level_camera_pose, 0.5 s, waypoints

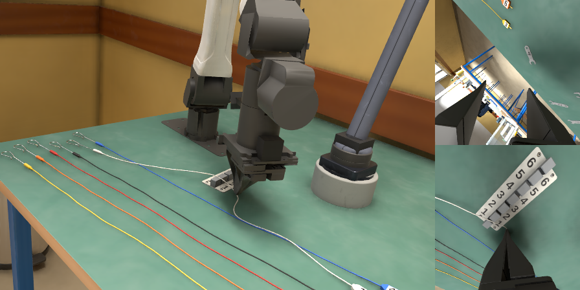R 68 306 586, 1 100 -3, 95 0 32, 0. L 225 205 196, -66 68 -32, 75 54 -39, 75. Camera 319, 5 38 92, 99 -12 0
R517576396501600497595500532000 L556551299434568468575554461075

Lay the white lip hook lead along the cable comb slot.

R522577393503600497581499558000
